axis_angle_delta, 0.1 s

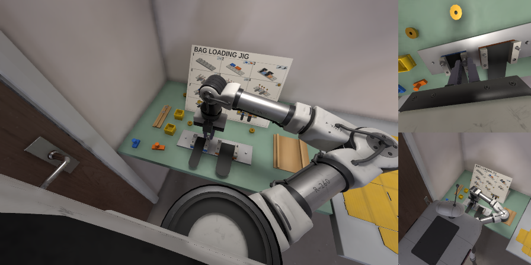R 581 77 889, 0 0 -100, -2 -100 0, 15. Base. Camera 241 20 1376, 57 16 -81, 27 -96 0

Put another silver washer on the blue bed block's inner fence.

position: 0.0 0.0 -0.2; gripper: 0.0
base: 0.0 0.0 0.0
